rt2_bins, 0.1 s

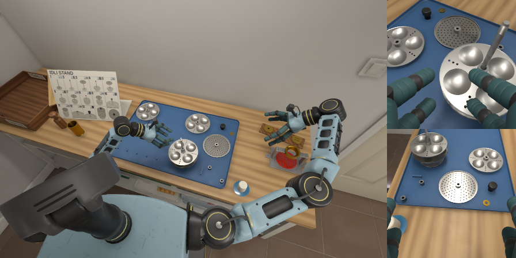R 472 -469 256, 13 75 -65, 98 -17 0, 112, tips 19 -66 131, 19 66 131, -19 66 131, -19 -66 131. L 482 -22 157, 22 -73 -65, -96 -28 0, 34, tips 19 25 131, 19 -25 131, -19 -25 131, -19 25 131. Base. Camera -13 -201 892, 60 6 -80, 6 -100 -4

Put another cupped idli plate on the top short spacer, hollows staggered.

0 128 128 128 128 128 128 0 128 128 128 128 128 128 128 128 128 128 128 128 146 139 127 127 127 145 177 128 128 128 128 128 128 128 128 128 128 128 128 128 128 128
